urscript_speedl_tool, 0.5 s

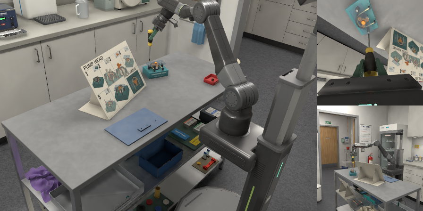R -11 635 1747, -51 86 -5, 9 0 -100, 33. Base. Camera 901, 3 54 84, 100 -6 0

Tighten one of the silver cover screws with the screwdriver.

speedl(in_tool([0.021, -0.003, 0.036, 0.00, -0.02, 0.00]), a=5)
rq_move(202)
set_base([0.000, 0.000, 0.000])
